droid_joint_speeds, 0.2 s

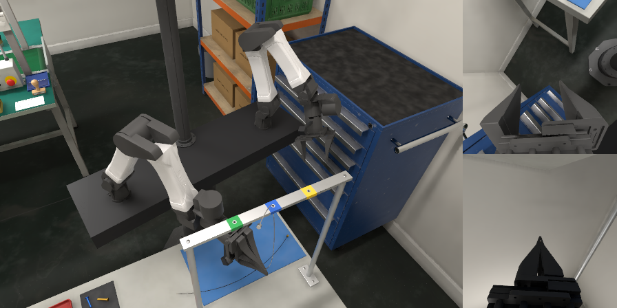R joints 24 31 130 -75 104 -1, 564 -121 182, 98 18 6, -18 98 1, 0. L joints -25 -18 155 19 71 101, 325 317 112, 49 -13 -86, -76 -56 -35, 75. Camera 817 -398 951, -57 41 -71, 58 81 0

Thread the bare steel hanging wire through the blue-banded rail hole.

[0.00, 0.00, -0.04, 0.86, 0.00, 0.18, 1.00, 0.00, 0.00, 0.00, 0.00, 0.00, 0.00, 0.00]
